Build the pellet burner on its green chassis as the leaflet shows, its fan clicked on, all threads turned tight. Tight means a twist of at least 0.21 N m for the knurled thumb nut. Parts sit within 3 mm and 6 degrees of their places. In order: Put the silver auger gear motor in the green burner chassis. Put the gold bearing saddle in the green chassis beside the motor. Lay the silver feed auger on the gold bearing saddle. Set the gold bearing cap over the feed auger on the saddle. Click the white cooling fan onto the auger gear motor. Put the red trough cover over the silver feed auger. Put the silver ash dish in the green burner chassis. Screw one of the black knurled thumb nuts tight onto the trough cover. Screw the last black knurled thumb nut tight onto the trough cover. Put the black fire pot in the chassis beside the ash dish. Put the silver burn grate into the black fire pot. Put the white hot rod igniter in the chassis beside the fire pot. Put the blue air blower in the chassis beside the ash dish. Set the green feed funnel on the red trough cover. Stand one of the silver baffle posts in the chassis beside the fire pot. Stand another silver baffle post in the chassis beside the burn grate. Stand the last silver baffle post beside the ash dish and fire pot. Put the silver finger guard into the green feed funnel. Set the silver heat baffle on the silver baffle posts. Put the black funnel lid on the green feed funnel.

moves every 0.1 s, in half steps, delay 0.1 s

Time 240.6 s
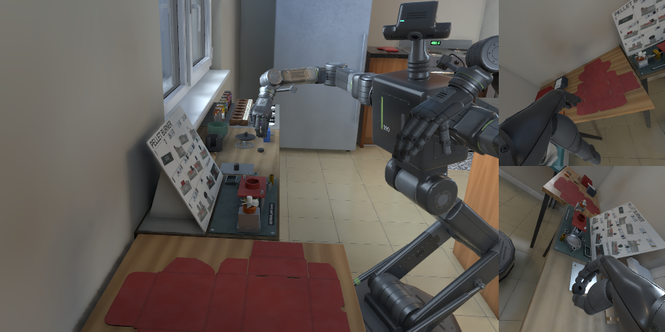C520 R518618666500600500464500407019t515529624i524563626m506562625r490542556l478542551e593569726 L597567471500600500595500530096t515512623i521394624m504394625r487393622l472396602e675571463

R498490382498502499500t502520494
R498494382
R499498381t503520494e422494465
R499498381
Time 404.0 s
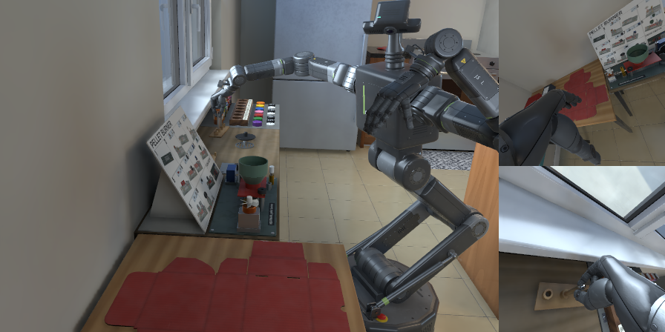C520 R467626766500600500419500559000t515537624i516559625m506544567r490540559l479539553e564564762 L592567518500600500595500530096t515512623i521394624m504394625r487393622l472396602e671571510

R505416485501498498500t502512496m500500497r500501498
R512400471501494498500m500500497l500501499
R520400446500490500500
R529416422500490500500m500501498r499501499l500501499
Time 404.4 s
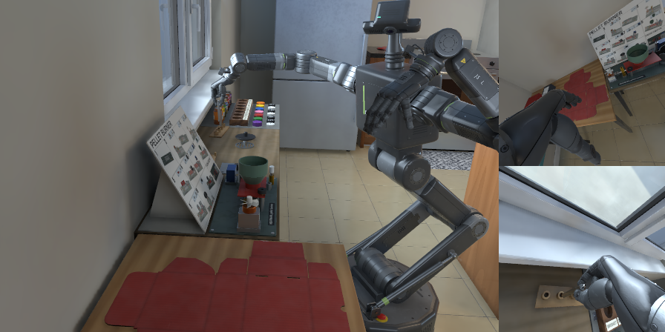C520 R468610762500600500418500557000t515537624i516559625m506544564r490541557l478541552e566562762 L592567518500600500595500530096t515512623i521394624m504394625r487393622l472396602e671571510

R533436402500488500500e512484502
R537456392500488500500e503484500
R540474385500486500500e498484496
R542486383500484497500e492488494
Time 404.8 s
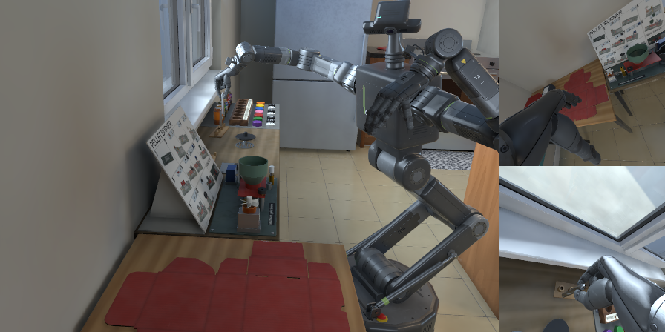C520 R475598740499600500413499549000t515537624i516559625m506545562r490542556l478542551e568558763 L593567518500600500595500530096t515512623i521394624m504394625r487393622l472396602e671571510

R542494383500484497500
R540498382498484499500
R541500380500482500500
R541500380498482499500
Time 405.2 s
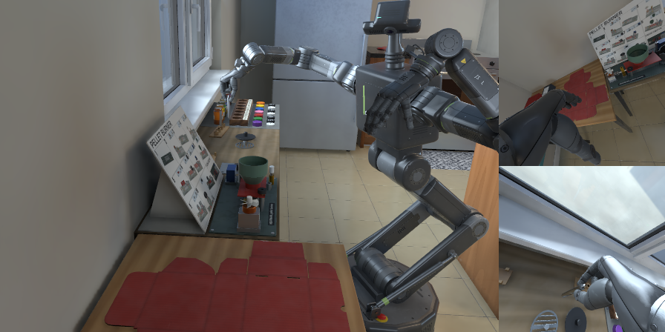C520 R482597720500600501408500540000t515537624i516559625m506545562r490542556l478542551e566557762 L593567518500600500595500530096t515512623i521394624m504394625r487393622l472396602e671571510

R542498383498482499500e468474470
R542498383498482499500e466468466
R542498383500480500500e463468460
R540498385498482499500e458468451
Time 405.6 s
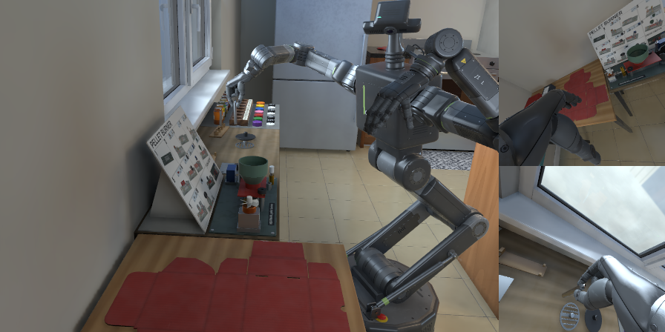C520 R492598693500600501404500527000t515537624i516559625m506545562r490542556l478542551e558551754 L593567518500600500595500530096t515512623i521394624m504394625r487393622l472396602e671571510

R539498383498482499500e454468443
R540498385498482499500e455468438
R542500383500480500500e455470433
R542498383500480500500e456470426
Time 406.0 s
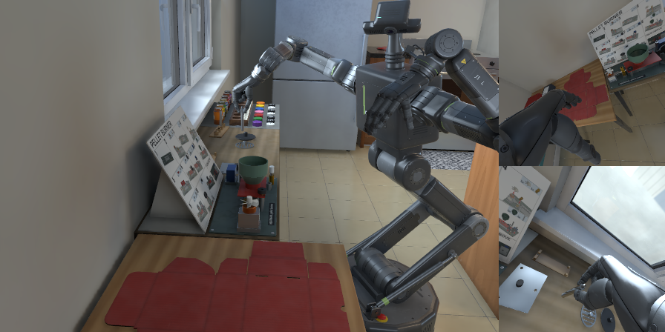C520 R498598673500600500401500516000t515537624i516559625m506545562r490542556l478542551e551546746 L593567518500600500595500530096t515512623i521394624m504394625r487393622l472396602e671571510

R540498385498482499500e458472420
R540498385498482499500e460474414
R540498385497482500500e466476411
R542496383499482502500
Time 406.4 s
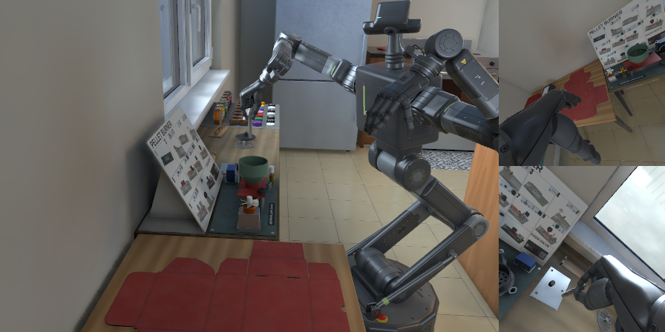C520 R506598650500600501400500503000t515537624i516559625m506545562r490542556l478542551e542540730 L593567518500600500595500530096t515512623i521394624m504394625r487393622l472396602e671571510

R542498386500484500500
R541496387500484500500
R542498386498484499500e486488393
R542500386497486500500e492490396
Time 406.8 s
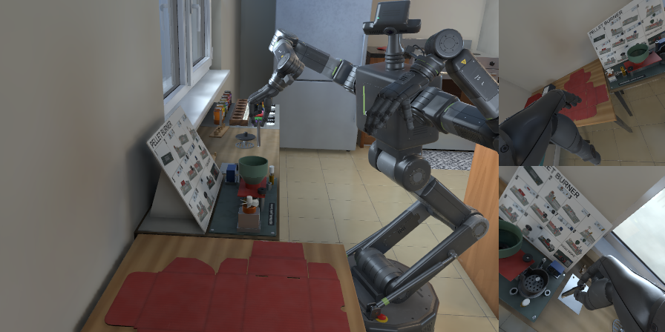C520 R515598623500600501400500491000t515537624i516559625m506545562r490542556l478542551e536536704 L592567518500600500595500530096t515512623i521394624m504394625r487393622l472396602e671571510

R541512390497486500500t503511497r500501499e497496392
R536532402500488500500
R527560428500490500500
R516586456499490502500
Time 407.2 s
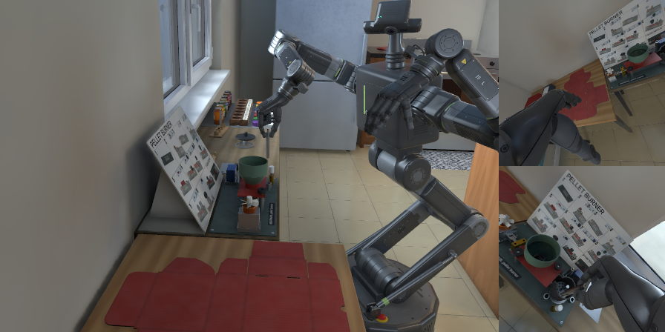C520 R522602605500600501401500483000t516537625i516559625m506545562r490543556l478542551e535536689 L593567518500600500595500530096t515512623i521394624m504394625r487393622l472396602e671571510

R507582482
R503564497497496500500
R502534501498498499500
hold
